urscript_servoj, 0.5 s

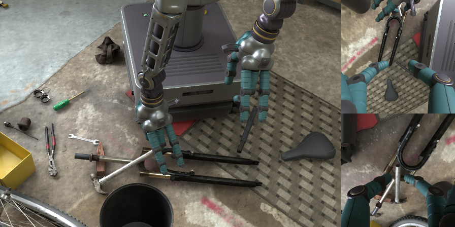R joints 6 110 -29 74 -40 -13 27, 496 -228 162, 7 3 -100, 95 30 8, 38, tips 0 -34 232, 37 164 207, 0 31 234, -37 165 206. L joints 3 77 -6 110 13 -8 -15, 501 64 441, 1 -21 -98, -100 -5 0, 60, tips 0 46 232, 37 -164 206, 0 -43 235, -37 -164 207. Torso joints 21. Camera 1372 -420 1402, -62 18 -76, 20 98 7
servoj([0.0978, 1.9269, -0.5021, 1.2923, -0.7006, -0.2256, 0.4734]) # right
rq_move(208) # right
set_thumb([0.000, -0.034, 0.232]) # right
set_index([0.037, 0.164, 0.207]) # right
set_middle([0.000, 0.031, 0.234]) # right
set_ring([-0.037, 0.165, 0.206]) # right
servoj([0.0485, 1.3474, -0.1069, 1.9114, 0.2336, -0.1463, -0.2564]) # left
rq_move(179) # left
set_thumb([0.000, 0.046, 0.232]) # left
set_index([0.037, -0.164, 0.206]) # left
set_middle([0.000, -0.043, 0.235]) # left
set_ring([-0.037, -0.164, 0.207]) # left
set_torso([0.021])

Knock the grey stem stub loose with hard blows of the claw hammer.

servoj([0.2314, 1.9776, -0.4373, 1.1147, -0.8028, -0.1182, 0.4522]) # right
rq_move(210) # right
set_index([0.037, 0.165, 0.207]) # right
set_middle([0.000, 0.030, 0.234]) # right
set_ring([-0.037, 0.164, 0.206]) # right
set_index([0.037, -0.164, 0.207]) # left
set_middle([0.000, -0.044, 0.235]) # left
